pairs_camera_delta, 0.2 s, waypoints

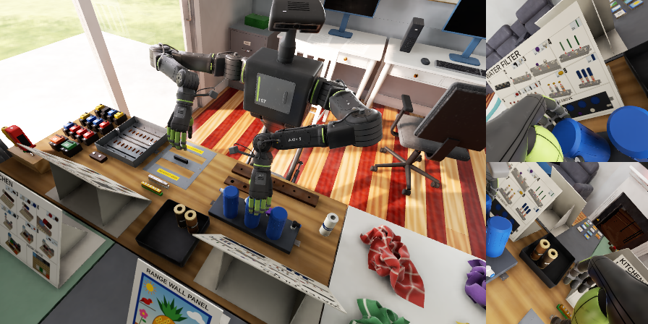R -215 -79 924, -6 69 72, -21 70 -68, 52, tips 15 13 124, 21 80 126, 4 81 125, -12 81 122, -28 83 109. L 38 146 867, -5 69 72, 8 -72 69, 53, tips 16 -12 124, 21 -80 126, 4 -81 125, -13 -75 122, -28 -77 109. Base. Camera 891, 5 -69 -72

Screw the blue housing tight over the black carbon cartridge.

R: position x=+0 y=+0 z=+0 grip=-1 thumb thumb_x=+0 thumb_y=+0 thumb_z=+0 index index_x=+0 index_y=+0 index_z=+0 middle middle_x=+0 middle_y=+0 middle_z=+0 ring ring_x=+0 ring_y=+0 ring_z=+0 little little_x=+0 little_y=+0 little_z=+0 | L: position x=+2 y=+0 z=+2 rotation rx=-0.9 ry=+19.6 rz=+20.6 grip=-15 thumb thumb_x=+0 thumb_y=-8 thumb_z=+0 index index_x=+0 index_y=+5 index_z=+0 middle middle_x=+0 middle_y=+2 middle_z=+0 ring ring_x=+0 ring_y=+0 ring_z=+0 little little_x=+0 little_y=+0 little_z=+0 | base forward=+0 left=+0 turn_left=+0.0
